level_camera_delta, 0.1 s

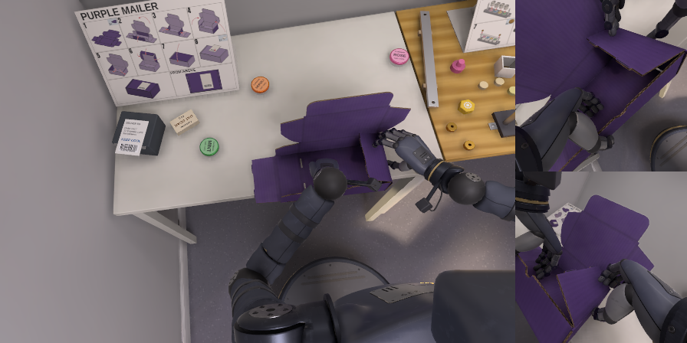R 268 869 358, -41 84 36, -46 -53 71, 50, tips 7 13 124, 20 77 125, 4 78 125, -12 80 122, -27 82 109. L 122 928 290, -1 98 -20, -9 -20 -98, 55, tips 15 -10 124, 19 -80 125, 4 -81 125, -12 -77 122, -28 -79 109. Base. Camera 1772, -8 94 34, 100 8 0

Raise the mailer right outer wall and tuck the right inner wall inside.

R489501499501484494488t508504501i501501500m500501500r500500500l500500500 L500512496495501501498t501497500i501500501m500500500r500500500l500499500 B500500500
